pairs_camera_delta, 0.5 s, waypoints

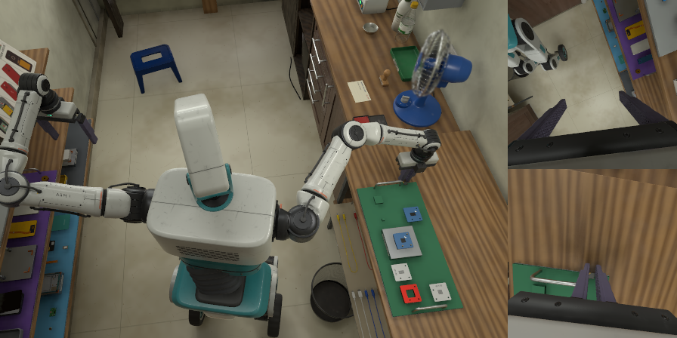R 581 37 1467, 3 50 86, 99 -11 3, 15. L -607 -107 1286, 3 50 86, -99 -10 9, 128. Base. Camera 2139, -3 -50 -86

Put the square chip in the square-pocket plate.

R: position x=+0 y=-6 z=-9 grip=-4 | base forward=+0 left=+0 turn_left=+0.0
